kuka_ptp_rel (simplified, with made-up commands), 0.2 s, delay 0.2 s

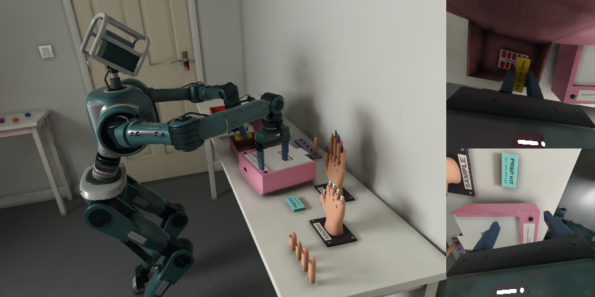R joints 106 53 -102 78 -81 92 -87, 528 -359 133, 0 1 -100, -93 -36 0, 92. L joints 84 6 -75 82 67 -98 72, 508 -37 109, 26 0 -97, -1 -100 0, 23. Torso joints 280. Base. Camera 203 -1317 662, 15 90 -42, 98 -20 -9

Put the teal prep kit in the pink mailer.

R: PTP_REL {A1 -3.24, A2 -2.18, A3 -0.27, A4 -8.25, A5 -0.33, A6 -2.61, A7 0.97}
L: GRIP(20.0)
